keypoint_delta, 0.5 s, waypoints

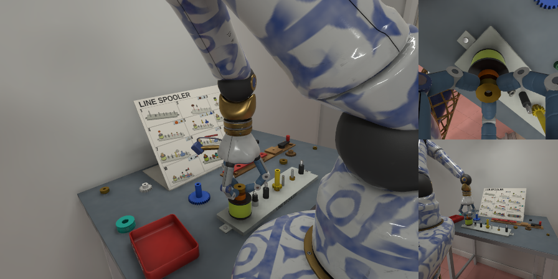R 47 308 467, -1 100 0, 56 0 83, 23, tips 0 -19 131, 16 10 131, -17 11 131. Base. Camera 1185, -3 35 94, 100 8 0

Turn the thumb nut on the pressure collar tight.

R500501499498499537504500458t500503498i492495496m507495496 B500500500
